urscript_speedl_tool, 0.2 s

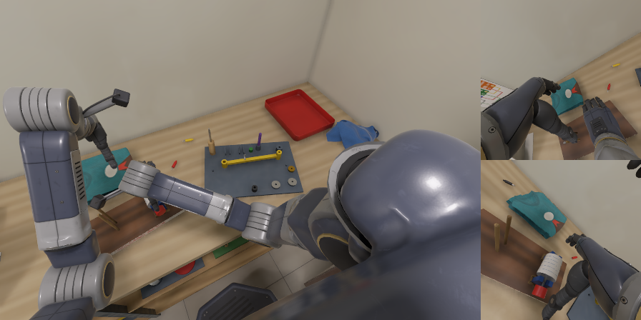R -293 605 327, 1 100 0, -58 1 82, 96, tips 15 -32 111, 21 124 111, 4 126 113, -13 126 109, -30 121 88. L -337 415 346, 0 100 0, 57 0 -82, 96, tips 15 12 123, 21 -106 124, 4 -106 125, -13 -107 122, -28 -104 102. Base. Camera 739, 0 80 60, 100 0 0

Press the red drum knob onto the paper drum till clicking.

speedl(in_tool([0.000, 0.003, 0.030, 0.00, 0.02, 0.02]), a=5) # right
rq_move(0) # right
set_thumb([0.000, 0.000, 0.000]) # right
set_index([0.000, 0.000, 0.000]) # right
set_middle([0.000, 0.000, 0.000]) # right
set_ring([0.000, 0.000, 0.000]) # right
set_little([0.000, 0.000, 0.000]) # right
speedl(in_tool([0.000, 0.000, 0.000, 0.00, 0.00, 0.00]), a=5) # left
rq_move(0) # left
set_thumb([0.000, 0.000, 0.000]) # left
set_index([0.000, 0.000, 0.000]) # left
set_middle([0.000, 0.000, 0.000]) # left
set_ring([0.000, 0.000, 0.000]) # left
set_little([0.000, 0.000, 0.000]) # left
set_base([0.000, 0.000, 0.00])
